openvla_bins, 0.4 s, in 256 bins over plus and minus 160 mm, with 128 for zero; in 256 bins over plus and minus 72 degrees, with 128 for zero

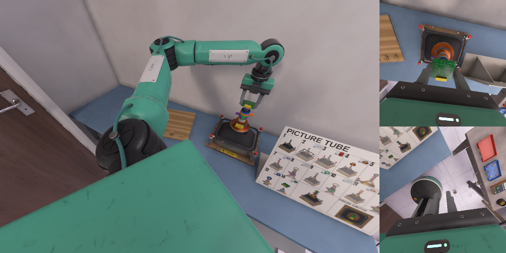R 494 297 138, 1 68 73, 65 55 -52, 18. L 270 -105 578, 1 68 73, 88 34 -33, 55. Base. Head 59 47. Camera 643, 0 -68 -73

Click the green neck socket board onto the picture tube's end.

128 128 128 128 128 128 42 128 128 128 128 128 128 152 128 128 128 128 128
